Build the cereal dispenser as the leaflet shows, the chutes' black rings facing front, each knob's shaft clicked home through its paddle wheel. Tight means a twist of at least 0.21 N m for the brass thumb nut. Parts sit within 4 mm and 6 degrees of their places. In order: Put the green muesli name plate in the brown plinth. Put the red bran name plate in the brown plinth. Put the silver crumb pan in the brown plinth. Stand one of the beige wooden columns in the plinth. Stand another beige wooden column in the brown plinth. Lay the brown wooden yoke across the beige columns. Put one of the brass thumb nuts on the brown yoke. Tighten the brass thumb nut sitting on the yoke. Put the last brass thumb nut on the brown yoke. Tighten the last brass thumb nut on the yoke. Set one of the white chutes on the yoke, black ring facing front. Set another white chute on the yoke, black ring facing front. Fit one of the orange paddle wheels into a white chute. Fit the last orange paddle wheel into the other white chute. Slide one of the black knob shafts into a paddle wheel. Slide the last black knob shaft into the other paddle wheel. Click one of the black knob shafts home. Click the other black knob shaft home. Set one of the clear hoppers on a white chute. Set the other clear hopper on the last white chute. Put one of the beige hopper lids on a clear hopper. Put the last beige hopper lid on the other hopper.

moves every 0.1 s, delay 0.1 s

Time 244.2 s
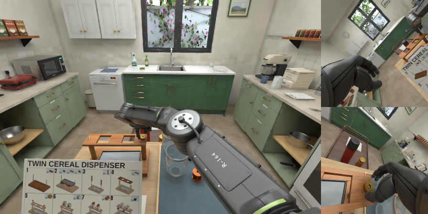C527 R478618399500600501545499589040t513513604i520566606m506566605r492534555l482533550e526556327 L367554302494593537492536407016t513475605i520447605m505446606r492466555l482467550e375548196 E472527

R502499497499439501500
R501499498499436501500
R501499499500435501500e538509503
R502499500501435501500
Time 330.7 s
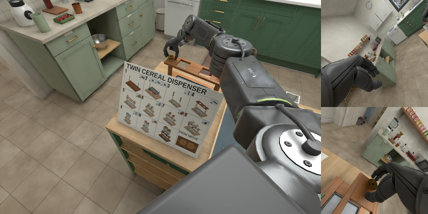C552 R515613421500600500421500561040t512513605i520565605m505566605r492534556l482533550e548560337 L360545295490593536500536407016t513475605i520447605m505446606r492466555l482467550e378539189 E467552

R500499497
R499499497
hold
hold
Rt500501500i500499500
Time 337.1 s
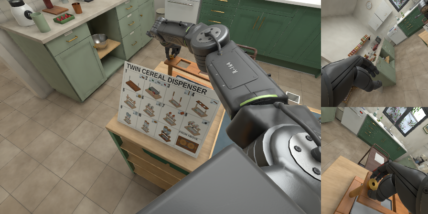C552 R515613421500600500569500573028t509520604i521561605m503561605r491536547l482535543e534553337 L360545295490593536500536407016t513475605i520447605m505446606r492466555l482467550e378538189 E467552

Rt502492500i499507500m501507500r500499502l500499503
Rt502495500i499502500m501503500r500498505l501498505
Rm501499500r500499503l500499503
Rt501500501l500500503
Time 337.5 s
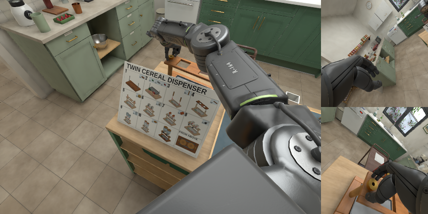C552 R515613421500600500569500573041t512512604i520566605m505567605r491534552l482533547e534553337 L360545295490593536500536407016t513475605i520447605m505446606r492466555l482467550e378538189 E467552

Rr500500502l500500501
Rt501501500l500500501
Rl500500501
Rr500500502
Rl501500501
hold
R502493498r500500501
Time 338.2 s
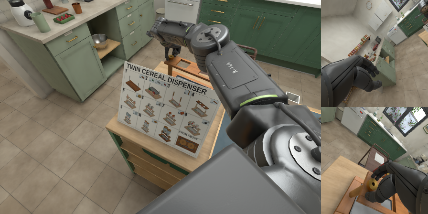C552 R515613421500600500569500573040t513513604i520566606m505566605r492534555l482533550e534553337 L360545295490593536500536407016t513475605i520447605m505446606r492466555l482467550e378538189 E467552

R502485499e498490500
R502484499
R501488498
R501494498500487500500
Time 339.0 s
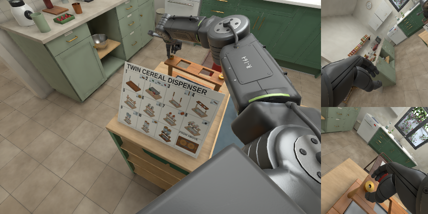C552 R515609421500600499534500594040t513513604i520566606m505566605r492534556l482533550e549547337 L361545295490593536500536407016t513475605i520447605m505446606r492466555l482467550e378539189 E467552

R501498498500440501500e537505495
R501498499501440501500
R501498499501440501500
R501498500501440501500
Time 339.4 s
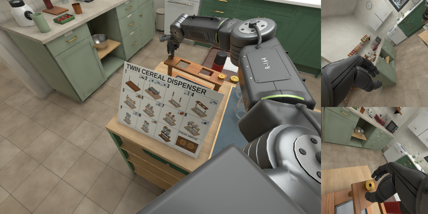C552 R514609421501600498470502595040t513513604i520566606m505566605r492534556l482533550e559550336 L360545295490593536500536407016t513475605i520447605m505446606r492466555l482467550e378538189 E467552

R502497501501441501500
R501499500502453502500
R500502498502470502500
R500505497
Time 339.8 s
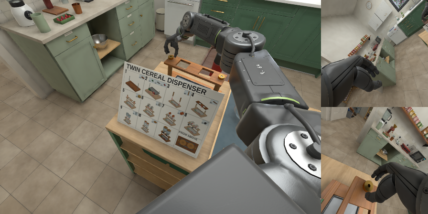C552 R515609421501600499425501567040t513513604i520566606m505566605r492534556l482533550e552556336 L360545295490593536500536407016t513475605i520447605m505446606r492466555l482467550e378538189 E467552

R501507497
R501509497
R501511497
R501510498
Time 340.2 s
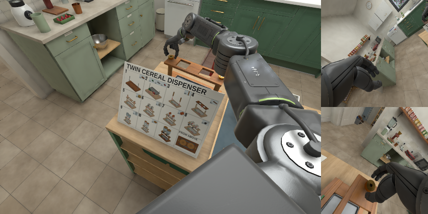C552 R515612421500600500422500563040t513513604i520566606m505566605r492534556l482533550e551558337 L360545295490593536500536407016t513475605i520447605m505446606r492466555l482467550e378538189 E467552

hold
hold
hold
hold
Rt500504500i500496500m500496500
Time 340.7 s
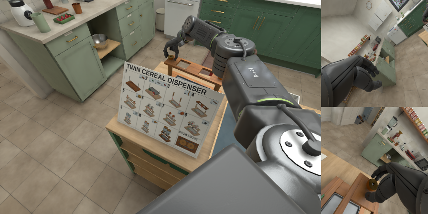C552 R515613421500600500422500563040t513513604i520566606m505566605r492534556l482533550e550559337 L360545295490593536500536407016t513475605i520447605m505446606r492466555l482467550e378538189 E467552

Rt500505500i500494500m500495500
Rm500495500
Rt500504500i500494500m500495500
Rt500503500i500494500m500495500
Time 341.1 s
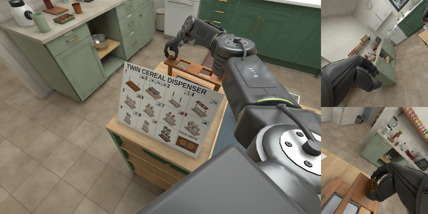C552 R515613421500600500422500563029t513518604i520559606m505560605r492534556l482533550e550559337 L360545295490593536500536407016t513475605i520447605m505446606r492466555l482467550e378538189 E467552

Rt500503500i500496500m500495500
Rt500504500i500500499m501500500
Rt501511498i499492498m500495498r500500499
Rt503527490i498484495m499486494r500500497l500500498
Rt503531487i497481494m499484493
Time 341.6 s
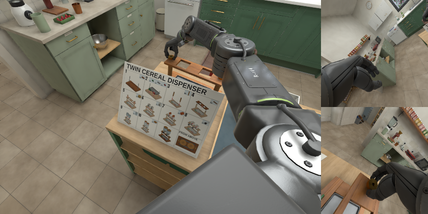C552 R515613421500600500422500563024t513521604i521557605m505558605r492534555l482533550e550559337 L360545295490593536500536407016t513475605i520447605m505446606r492466555l482467550e378538189 E467552

Ri497481493m499483493
Rm500484493r500500498l501500498
Rt504530487r500500498
Rr500500498l501500498
hold
Rr500500498l500500498
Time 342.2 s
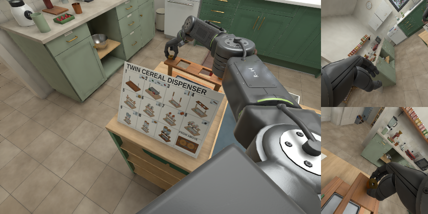C552 R515613421500600500422500563021t513522604i522556605m505556605r492534550l482533545e550559337 L360545295490593536500536407016t513475605i520447605m505446606r492466555l482467550e378538189 E467552

hold
R500498498500502500500
R501498498500508500500r500501498l500501499
R501498498500515500500
R501498497500520501500
R500499497501522501500e519488498
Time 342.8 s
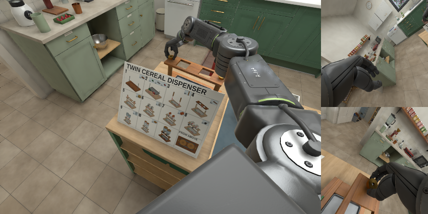C552 R515613421501600499429501570021t512522604i522556605m505556605r492534548l482534544e555558336 L360545295490593536500536407016t513475605i520447605m505446606r492466555l482467550e378538189 E467552

R500499497501522501500
R500498498500523501500
R501498498500523501500
R501498498500523500500t506532486i496481493r500501499l500501499
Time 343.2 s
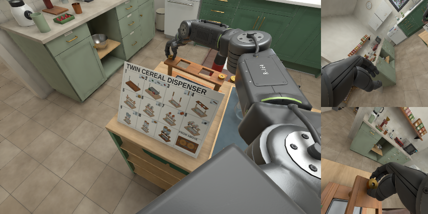C552 R515613421500600500448500586021t512522604i522556605m505556605r492534548l482534544e559554335 L360545295490593536500536407016t513475605i520447605m505446606r492466555l482467550e378538189 E467552

R500498498500523500500t506531487
R500498498500523500500
R500498498500523500500r499501500
R500498498501523500500t506532486e489491502
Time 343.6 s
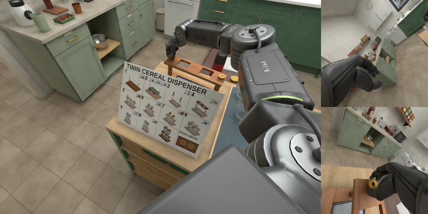C552 R515613421500600499471501596021t512522604i522556605m505556605r492535547l482535543e558551336 L360545295490593536500536407016t513475605i520447605m505446606r492466555l482467550e378538189 E467552

R500498498501523500500t506531487
R501498498500523500500t507534484i495479492m499483492
R500498498500523500500t506531486i495481493m499485493
R500498498500523500500t506532486i495480493m500484493
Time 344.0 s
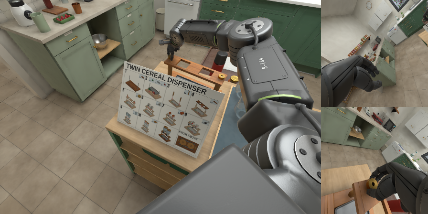C552 R515613421500600500496500600021t513522604i522556605m504556605r491536547l482535543e555548336 L360544295490593536500536407016t513475605i520447605m505446606r492466555l482467550e378538189 E467552

R500498498501523500500t506534484i495479492m500484493
R500498498501523500500t504532486i496479493m500485494
R500499498500523500500t505536482i496477491m500483492
R500499498500523500500t504532485i497479492m501485493
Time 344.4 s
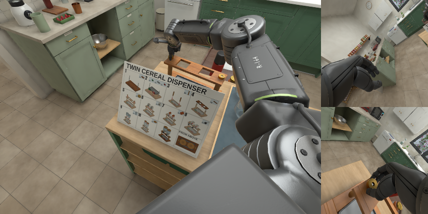C552 R515613421500600500521500598021t514522604i520557606m504555605r491536547l482535543e550548337 L360544295490593536500536407016t513475605i520447605m505446606r492466555l482467550e378538189 E467552

R500499498500523500500e474501501
R501499498500523500500t503534485i498478492m500484493
R500498498500523500500t503538481i498476491m500482492
R500499498500523500500t503539479i497475490m500481491
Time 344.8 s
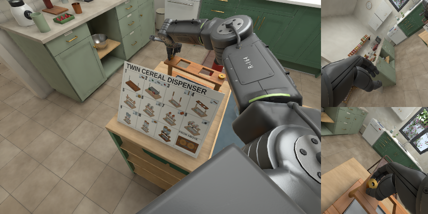C552 R515613421500600500545500589021t515522604i520556606m504555605r491536547l482535543e543548338 L360545295490593536500536407016t513475605i520447605m505446606r492466555l482467550e378538189 E467552

R500499499500523500500t503538480i495477490m500483491
R500499499500521500500t506541477i490477490m499480490
R501499498500515500500t509541477
Rt508535483i497481492m498483492r500501499
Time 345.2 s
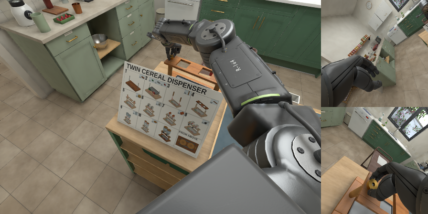C552 R515613421500600500565500576021t510521604i520554606m509556605r491536547l482535543e535551337 L360545295490593536500536407016t513475605i520447605m505446606r492466555l482467550e378538189 E467552

hold
Rt510538480i496479491m496481491
Rt509542476i496476489m497479489
Rt507538480i496478491m498481491
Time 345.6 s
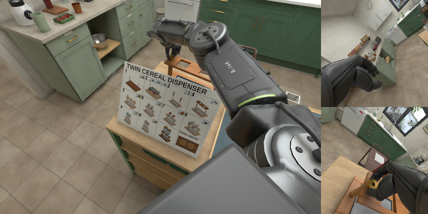C552 R515613421500600500569500573021t514522604i523555606m507556605r491537546l482535543e534552337 L361545295490593536500536407016t513475605i520447605m505446606r492466555l482467550e378538189 E467552

Rt503525490i495486495m498488495
Rt500506499i496497499m498497499
Rt499500500i498501500m499501500
Rt500499500i499502500m500501500
